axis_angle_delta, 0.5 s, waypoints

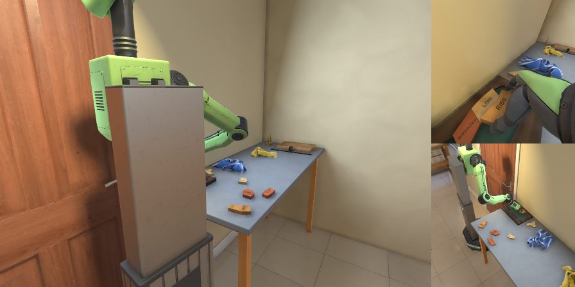R 354 -461 959, 38 16 -91, 39 -92 0, 54, tips 15 0 125, 15 94 126, 6 45 63, -10 43 56. Base. Camera -615 324 1420, 67 -71 -23, -73 -68 -2

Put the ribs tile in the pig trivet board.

position: 0.4 0.0 -0.1; rotation: -0.33 0.95 0.00 0.2; gripper: 3.9; thumb: 0.1 2.1 0.0; index: 0.1 -2.0 0.1; middle: 0.0 0.0 0.0; ring: 0.0 -0.1 0.1
base: 0.0 0.0 -0.1
